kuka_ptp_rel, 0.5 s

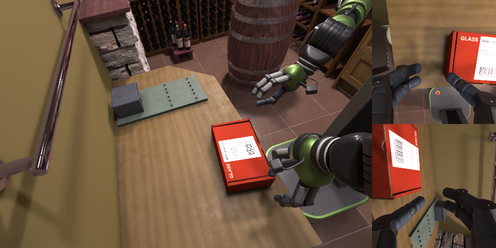R joints -32 -24 124 -14 -70 29, 464 -79 983, 95 10 -29, 29 -1 96, 27, tips 0 -23 145, 12 22 147, -12 22 147. L joints 3 10 103 44 -105 87, 554 167 971, 24 -4 -97, -16 -99 0, 39, tips 0 29 146, 12 -28 146, -12 -28 146. Torso joints 710. Base. Camera 750 266 1410, -8 -61 -78, -95 28 -12

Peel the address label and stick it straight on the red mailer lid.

R: GRIP(27.3)
L: PTP_REL {A1 3.21, A2 0.28, A3 0.25, A4 1.14, A5 -0.95, A6 -3.02}
L: GRIP(39.9)
